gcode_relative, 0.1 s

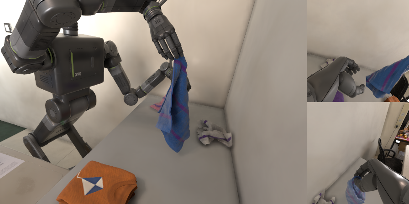R 531 6 1239, 48 35 -81, 49 -87 -9, 0, tips 16 43 122, 21 57 125, 4 56 124, -12 52 122, -27 54 109. L 484 245 1041, 20 -93 -31, -98 -21 0, 43, tips 15 -18 124, 21 -76 125, 4 -76 125, -13 -76 122, -27 -79 109. Base. Camera 715 -563 1304, -38 83 -40, 89 45 9

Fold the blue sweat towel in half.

T1 G91 G1 X0.0 Y0.0 Z0.0 A0.0 B0.0 C0.0 S0.1
T2 G91 G1 X0.0 Y0.0 Z0.0 A0.0 B0.0 C0.0 S43.3
